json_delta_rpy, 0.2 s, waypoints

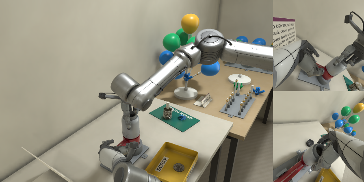R 690 62 170, 0 0 -100, 44 -90 0, 81, tips 11 2 134, 26 100 136, 7 100 135, -11 43 71. L 644 188 151, 32 -89 -33, -94 -34 0, 30, tips 13 -19 134, 16 -82 135, 7 -47 81, -11 -43 72. Base. Camera 158 702 735, 54 -70 -46, -80 -59 -4

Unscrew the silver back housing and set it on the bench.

{"right": {"position": {"x": 0.6, "y": -0.9, "z": -0.1}, "grip": 0.71, "thumb": {"thumb_x": 1.0, "thumb_y": 5.0, "thumb_z": 0.0}, "index": {"index_x": 0.0, "index_y": -6.0, "index_z": 0.0}, "middle": {"middle_x": 0.0, "middle_y": -6.0, "middle_z": 0.0}, "ring": {"ring_x": 0.0, "ring_y": -0.1, "ring_z": 0.0}}, "left": {"position": {"x": -0.1, "y": -0.1, "z": 0.0}, "rotation": {"roll": 0.1, "pitch": 0.0, "yaw": 0.0}, "thumb": {"thumb_x": -0.2, "thumb_y": 0.2, "thumb_z": 0.1}, "index": {"index_x": 0.0, "index_y": -0.1, "index_z": 0.0}, "middle": {"middle_x": 0.0, "middle_y": -0.1, "middle_z": 0.3}, "ring": {"ring_x": 0.0, "ring_y": 0.2, "ring_z": 0.4}}}
